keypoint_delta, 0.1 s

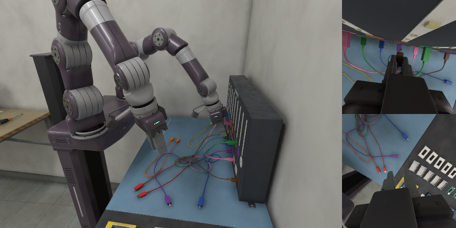R -43 300 458, 21 97 13, 55 0 -84, 26. L 222 416 737, 37 93 -7, -17 0 -99, 15. Base. Camera 562, -1 40 92, 100 3 0

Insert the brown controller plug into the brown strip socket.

R500500500 L508500498503500515498500486
